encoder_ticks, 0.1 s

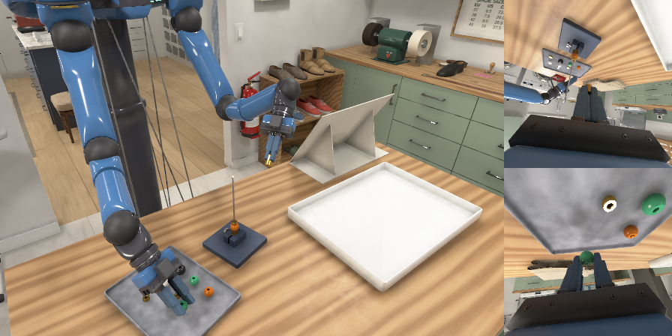R joints 22 34 58 27 -57 -42, 743 -388 65, 66 14 -73, -21 98 0, 23. L joints -4 33 90 43 -96 -50, 653 26 242, 27 -69 -67, 93 36 0, 5. Torso joints 733. Base. Camera 1186 -654 730, -57 64 -52, 75 66 0
2294,2436,2703,2352,1399,1574,23,2004,2420,3072,2532,960,1478,5,733,0,0,2048

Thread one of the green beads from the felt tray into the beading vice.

2263,2388,2860,2309,1312,1657,15,2004,2420,3072,2532,960,1478,0,733,0,0,2048
